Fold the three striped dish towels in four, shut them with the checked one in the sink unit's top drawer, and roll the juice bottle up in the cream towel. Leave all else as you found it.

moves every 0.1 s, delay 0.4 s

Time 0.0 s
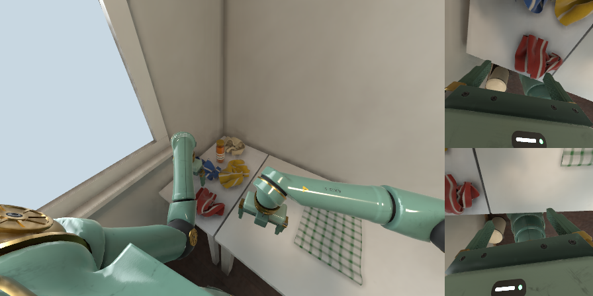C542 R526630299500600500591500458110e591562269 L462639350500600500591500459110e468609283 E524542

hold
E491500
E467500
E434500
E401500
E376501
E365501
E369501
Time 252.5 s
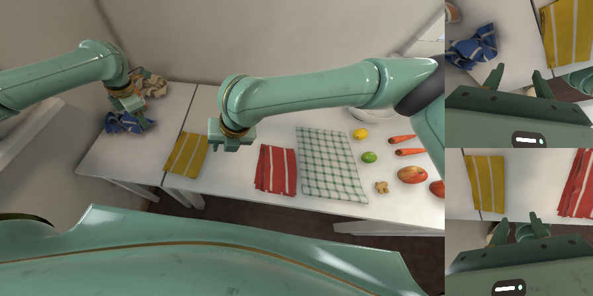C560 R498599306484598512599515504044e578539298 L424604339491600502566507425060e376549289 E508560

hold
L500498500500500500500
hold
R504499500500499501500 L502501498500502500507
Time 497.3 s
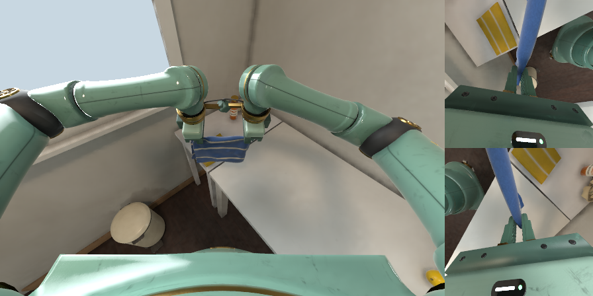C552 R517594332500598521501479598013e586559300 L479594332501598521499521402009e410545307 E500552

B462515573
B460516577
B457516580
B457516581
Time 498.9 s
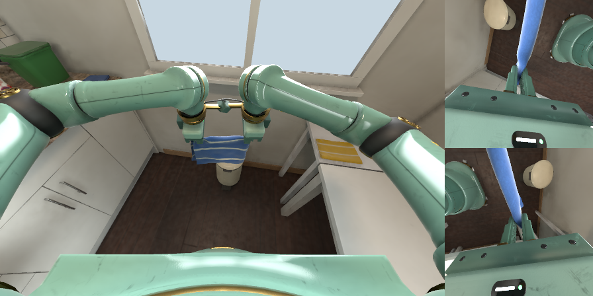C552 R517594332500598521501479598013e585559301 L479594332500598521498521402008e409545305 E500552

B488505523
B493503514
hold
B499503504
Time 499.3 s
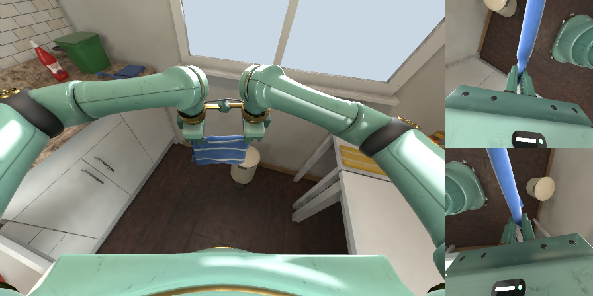C552 R517594332500598521501479598013e586559301 L479594332500598521498521402008e410545307 E500552

B499507508
B498512513
B497516519
B496520525
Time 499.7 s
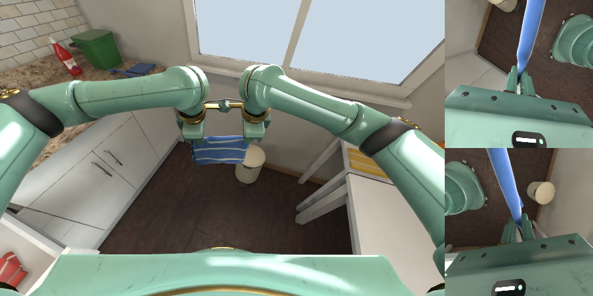C552 R517594332500598521501479598013e584559301 L479594332500598521498521402008e408545305 E500552

B494524531
B493528535
B492533540
B492536544
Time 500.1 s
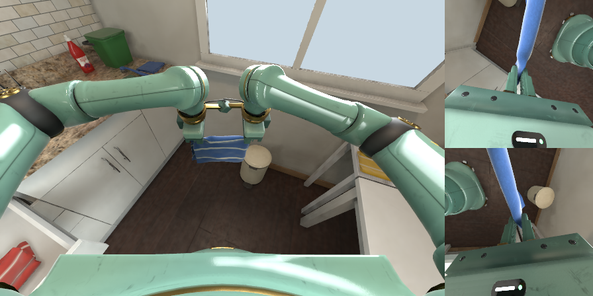C552 R517594332500598521501479598013e586560300 L479594332500598521498521402008e410545306 E500552

B491539548
B489543553
B488545557
B488547559
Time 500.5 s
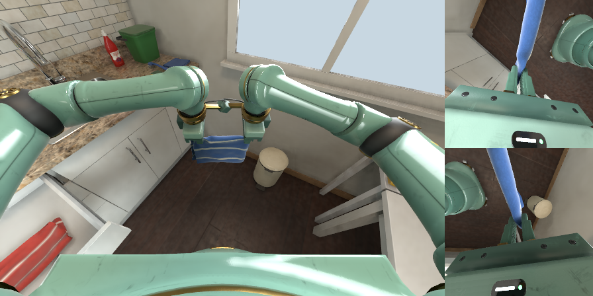C552 R517594332500598521501479598013e587559300 L479594332500598521498521402008e411545307 E500552

B487550562
B487551563
B486553565
B486554567
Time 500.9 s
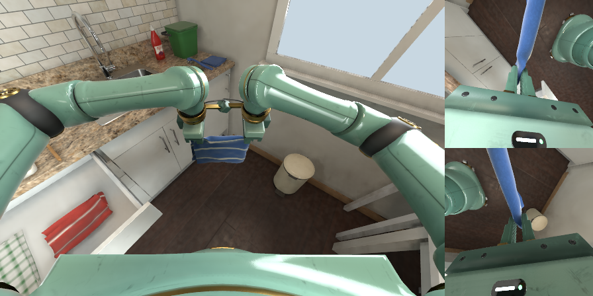C552 R517594332500598521501479598013e589559299 L479594332500598521498521402008e413545307 E500552

B486555569
B485555570
B485555569
B485555568
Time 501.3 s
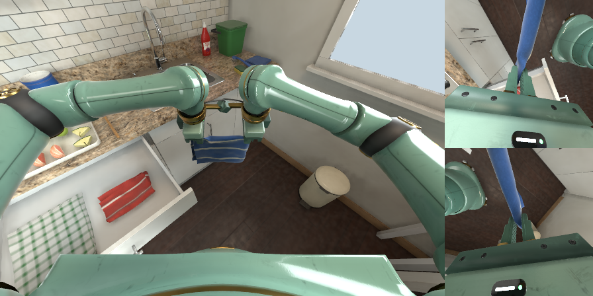C552 R517594332500598521501479598013e589559299 L479594332500598521498521402008e413545307 E500552

B486554567
L500499499500499500506 B486553566
B487552564
B487549561
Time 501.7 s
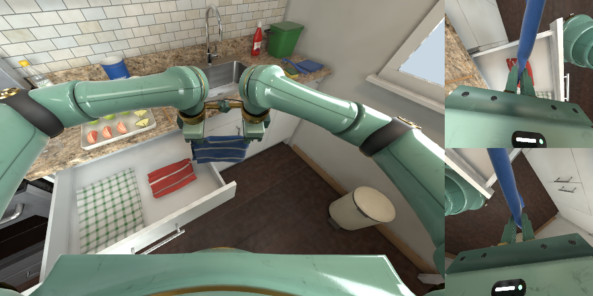C552 R517594332500598521501479598013e584559300 L479594332500598521498521402008e408545305 E500552

B487548560
B489545556
B490543553
L501500500 B490539549
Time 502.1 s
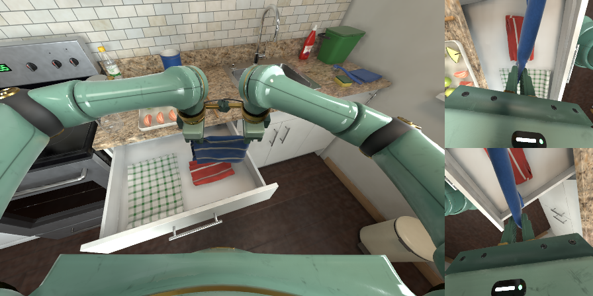C552 R517594332500598521501479598013e589559299 L479594332500598520499520402007e413545307 E500552

B491535544
B492533540
B494528535
B495525530
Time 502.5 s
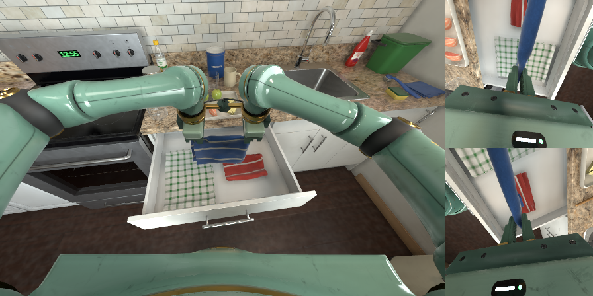C552 R517594332500598521501479598013e588559299 L479594332500598520499520402007e412545307 E500552

B495520525
B496516520
B498511514
B499507509
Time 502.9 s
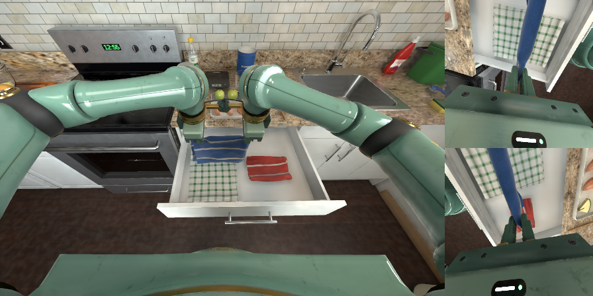C552 R517594332500598521501479598013e587559300 L479594332500598521499521402007e411545306 E500552

hold
hold
hold
hold
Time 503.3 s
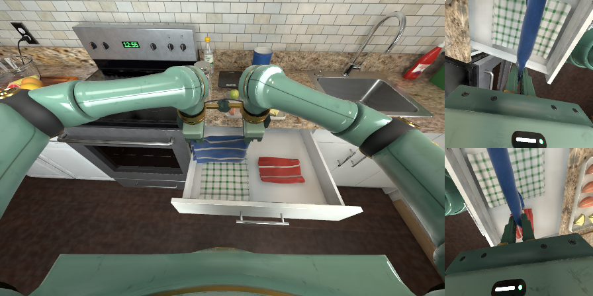C552 R517594332500598521501479598012e585559301 L479594332500598521499521402007e409545305 E500552

hold
hold
hold
hold
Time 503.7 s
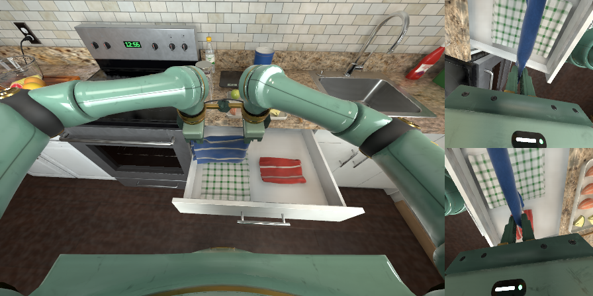C552 R517594332500598521501479598012e584559301 L479594332500598521499521402007e408545305 E500552

hold
hold
hold
hold
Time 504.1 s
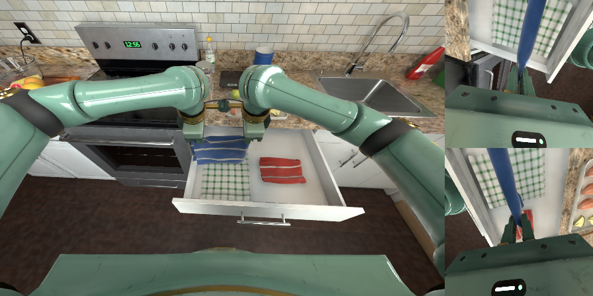C552 R517594332500598521501479598012e584559301 L479594332500598521499521402007e408545305 E500552

hold
hold
hold
R500507516502500500500 L500507517503500500500
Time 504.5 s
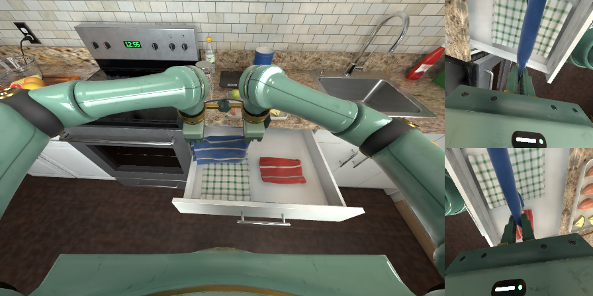C552 R517594332500598521501479598012e584559301 L479594332500598521499521402007e408545305 E500552

R501514533505500500500 L501514535505501500500
R501518541506501500500 L501518543506501500500
R502518542507501500500 L501518544507501499500
R502518540507501500500 L501517543507501499500
R502517539507500499500 L501516542507501500500
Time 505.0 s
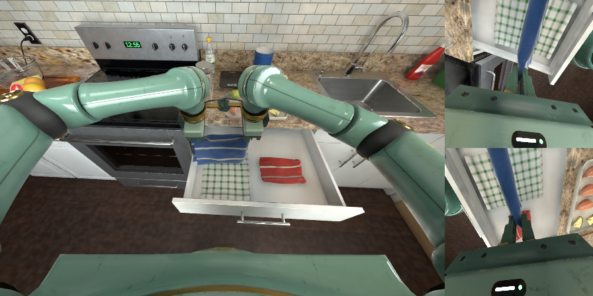C552 R517596336500597522501478597012e583561301 L479596337500597523499523403007e409546305 E500552

R501516537507500500500 L501516540507501500500
R502517535508501500500 L501517537507501500500
R502516529507501500500 L501515531507501499500
R501514524506500500500 L500514525507500499500
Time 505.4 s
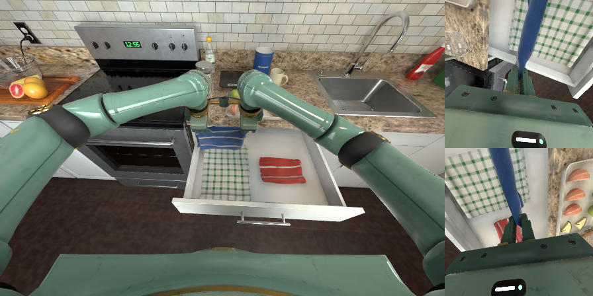C552 R518604354501595530503470595012e578569300 L479604356501595530498530405007e414554305 E500552

R501514519506500500500 L500514521506500500500
R501514517506500500500 L501514519506500500500
R501514516506500500500 L500514518506500500500
R501514515505500500500 L500514517506500500500
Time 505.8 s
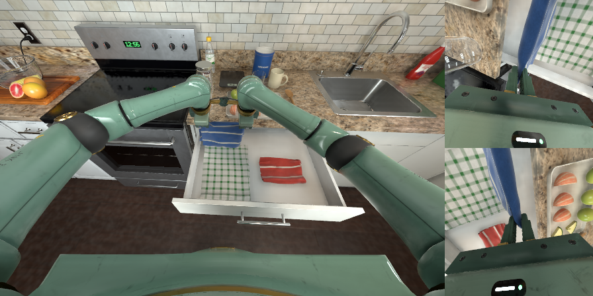C552 R518611368501592538503462592013e572572300 L480611370502592538497538408007e421559306 E500552

R501514513505500499500 L500514515505500500500
R501514511505500499500 L501513513505500500500
R501514507 L501513508
R501513503 L500513503
